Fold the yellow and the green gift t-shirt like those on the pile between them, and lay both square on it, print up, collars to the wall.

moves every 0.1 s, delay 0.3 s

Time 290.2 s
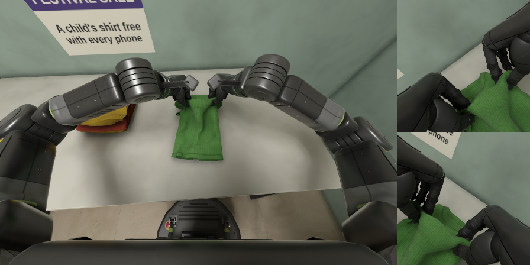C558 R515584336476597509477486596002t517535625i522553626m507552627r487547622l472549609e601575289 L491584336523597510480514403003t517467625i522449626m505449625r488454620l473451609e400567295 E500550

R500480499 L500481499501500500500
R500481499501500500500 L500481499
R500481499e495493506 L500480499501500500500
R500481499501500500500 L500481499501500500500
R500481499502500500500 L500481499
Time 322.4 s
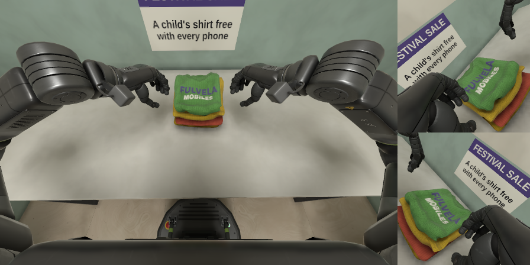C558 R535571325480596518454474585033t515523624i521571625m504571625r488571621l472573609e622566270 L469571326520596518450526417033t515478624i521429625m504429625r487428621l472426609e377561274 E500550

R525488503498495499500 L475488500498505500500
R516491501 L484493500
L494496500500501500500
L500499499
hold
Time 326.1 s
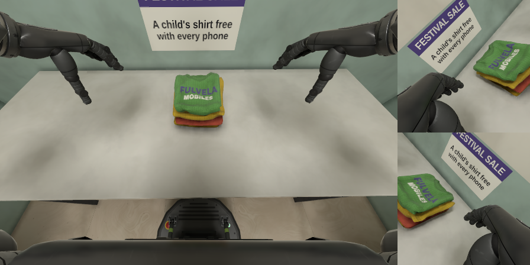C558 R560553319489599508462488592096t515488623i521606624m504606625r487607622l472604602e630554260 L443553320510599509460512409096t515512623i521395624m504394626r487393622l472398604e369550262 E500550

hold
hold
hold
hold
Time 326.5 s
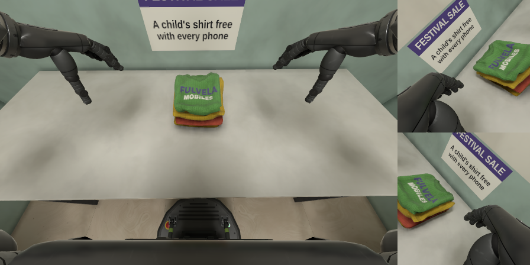C558 R560553319489599508462488592096t515488623i521606624m504606625r487607622l472604602e630554260 L443553320510599509460512409096t515512623i521395624m504394626r487393622l472398604e369550262 E500550

hold
hold
hold
hold
hold
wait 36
done
